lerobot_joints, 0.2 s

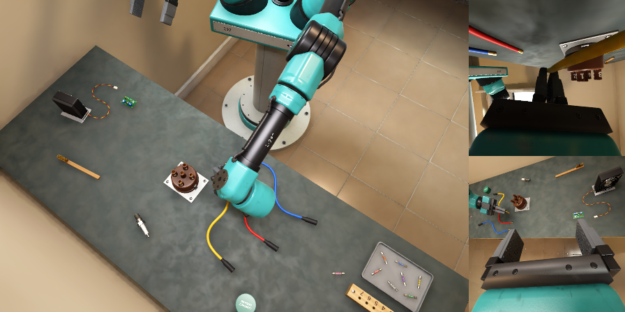R joints -9 -1 132 76 -21 106, 466 -252 301, 81 -1 -59, -13 -98 -16, 94. L joints -7 71 43 26 87 48, 749 40 67, -37 -66 -66, 73 -65 23, 5. Camera 1033 207 938, -37 -15 -92, -34 94 -2
{"right_j1.pos": -9.5, "right_j2.pos": -0.9, "right_j3.pos": 131.9, "right_j4.pos": 76.5, "right_j5.pos": -20.8, "right_j6.pos": 105.5, "right_grip.pos": 100, "left_j1.pos": -7.2, "left_j2.pos": 71.3, "left_j3.pos": 43.1, "left_j4.pos": 25.8, "left_j5.pos": 86.8, "left_j6.pos": 47.6, "left_grip.pos": 6}

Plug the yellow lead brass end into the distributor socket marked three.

{"right_j1.pos": -9.5, "right_j2.pos": -0.9, "right_j3.pos": 131.9, "right_j4.pos": 76.4, "right_j5.pos": -20.8, "right_j6.pos": 105.5, "right_grip.pos": 100, "left_j1.pos": -8.0, "left_j2.pos": 70.3, "left_j3.pos": 42.1, "left_j4.pos": 25.4, "left_j5.pos": 86.1, "left_j6.pos": 40.3, "left_grip.pos": 0}
